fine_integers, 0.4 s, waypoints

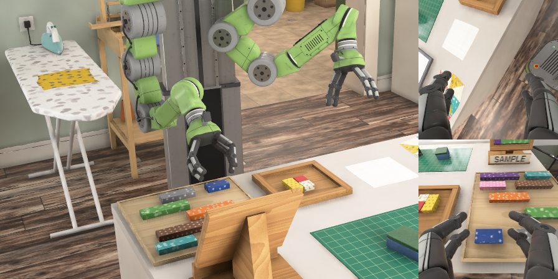R 531 -89 69, 76 13 -64, 17 -99 0, 74, tips 18 -45 146, 18 45 146, -18 45 147, -18 -44 147. L 301 398 130, 47 -9 -88, -74 -59 -33, 126, tips 18 74 147, 18 -74 147, -18 -74 147, -18 74 147. Base. Camera 2163 -430 857, -90 18 -39, 22 97 -6
53126,-8860,6904,-27639,-2379,-13033,7358,1842,-4497,14643,1842,4461,14626,-1842,4489,14665,-1842,-4447,14678,30138,39820,12950,-25845,13512,-7071,12610,1842,7401,14657,1842,-7408,14653,-1842,-7408,14653,-1842,7409,14653,0,0,0

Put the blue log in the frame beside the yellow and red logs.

53115,-8892,3880,-27734,-2149,-13058,7340,1842,-4508,14643,1842,4487,14627,-1842,4449,14668,-1842,-4404,14677,30155,39842,12939,-25843,13513,-7061,12610,1842,7402,14656,1842,-7410,14652,-1842,-7410,14652,-1842,7410,14652,3,7,2
